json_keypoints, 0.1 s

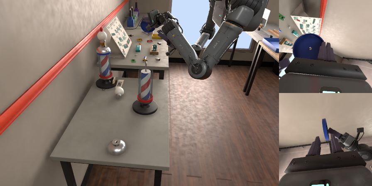R 406 -139 421, 83 6 56, -2 100 -8, 36. L 508 -106 520, 66 -73 -15, 31 8 95, 4. Base. Camera 402 1251 822, 9 -84 -54, -99 -11 0
{"right": {"points": [306.0, -146.1, 354.8, 406.0, -166.6, 423.8, 405.1, -111.1, 419.1]}, "left": {"points": [428.3, -17.8, 538.3, 511.2, -105.1, 531.1, 504.0, -106.9, 508.5]}, "base": [0.0, 0.0, 0.000]}

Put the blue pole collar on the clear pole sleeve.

{"right": {"points": [306.4, -145.9, 354.6, 406.4, -166.3, 423.6, 405.5, -110.8, 418.9]}, "left": {"points": [422.6, -21.7, 537.2, 504.9, -109.2, 528.8, 498.6, -111.0, 509.6]}}
